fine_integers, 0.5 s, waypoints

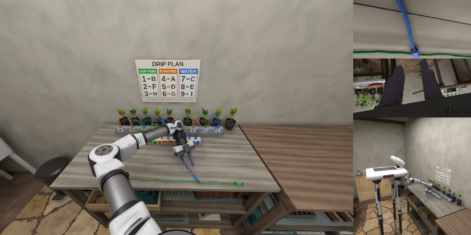R 637 -73 862, -62 -35 -71, 49 -87 0, 25. Base. Head 0 34. Camera 258 0 1434, 83 0 -57, 0 -100 0
63652,-7252,86242,26483,6987,-10959,2512,0,0,0,15,6006

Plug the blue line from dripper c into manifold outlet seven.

60761,-9772,84310,26341,7260,-10906,2512,5,-22,-3,34,6021
